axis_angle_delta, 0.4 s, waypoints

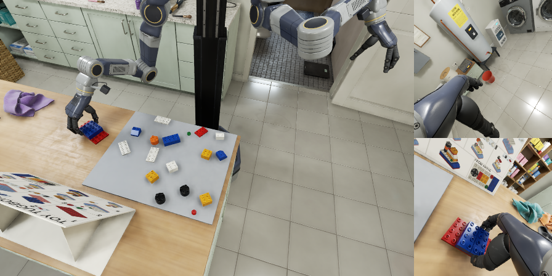R 397 -476 27, 2 0 -100, 83 -56 1, 57, tips 16 9 124, 24 82 125, 7 82 125, -10 43 56, -22 42 51. L 240 591 260, 1 0 -100, -62 -78 0, 96, tips 15 12 123, 21 -106 124, 4 -106 125, -13 -107 122, -28 -104 102. Base. Camera 1009 10 702, -65 0 -76, -3 100 2

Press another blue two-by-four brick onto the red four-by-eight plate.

right position: 0.0 0.1 -1.7; rotation: 0.19 0.92 0.34 0.8; gripper: 4.3; thumb: 0.1 3.4 -0.7; index: -0.2 -1.8 -0.3; middle: -0.1 -1.5 -0.3; ring: 0.0 0.0 0.0; little: 0.1 -0.1 0.1
left position: 0.1 -0.1 0.0; rotation: 0.87 0.48 -0.07 0.1
base: 0.0 0.0 0.0
